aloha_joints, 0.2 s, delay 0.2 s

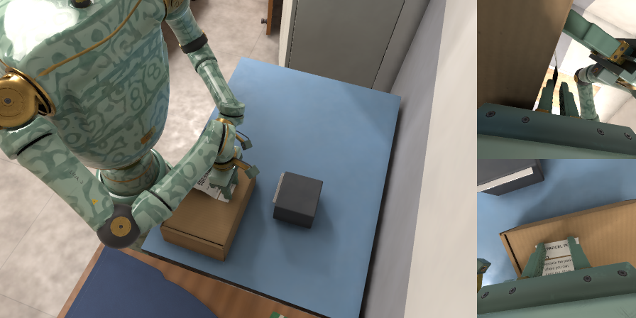R joints 63 11 -80 100 90 -117 110, 408 15 98, 13 3 -99, 21 -98 0, 40. L joints -5 28 -28 109 128 -53 14, 312 26 112, 20 -98 0, 14 3 99, 12. Torso joints 349. Base. Camera 726 -453 1063, -30 48 -83, 84 54 0
[-0.094, 0.493, -0.488, 1.896, 2.241, -0.931, 0.250, 0.11, 1.101, 0.194, -1.394, 1.741, 1.572, -2.044, 1.915, 0.36, 0.349, 0.000, 0.000, 0.000]

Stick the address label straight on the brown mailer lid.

[-0.088, 0.497, -0.488, 1.901, 2.249, -0.936, 0.256, 0.11, 1.097, 0.192, -1.395, 1.734, 1.565, -2.041, 1.911, 0.36, 0.349, 0.000, 0.000, 0.000]
